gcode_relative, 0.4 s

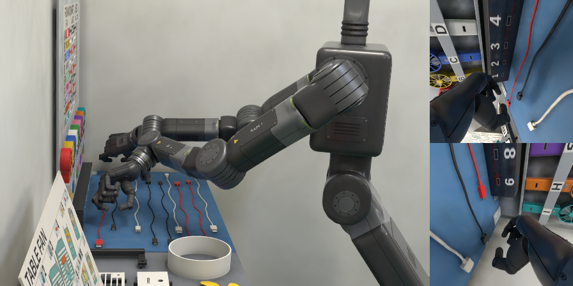R 722 -299 45, 30 -70 -65, 91 41 -1, 14, tips 17 27 107, 18 67 108, 6 44 75, -10 40 66, -22 39 60. L 545 165 48, -28 72 -64, -93 -36 0, 11, tips 17 -28 106, 18 -66 108, 6 -43 75, -10 -40 66, -22 -39 59. Base. Camera -12 1591 601, 20 -95 -23, -97 -22 6

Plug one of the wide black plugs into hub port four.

T1 G91 G1 X0.8 Y-1.3 Z-7.4 A-0.2 B-0.1 C-1.0 S13.5
T2 G91 G1 X-0.4 Y0.4 Z-7.3 A0.0 B0.3 C1.1 S11.6
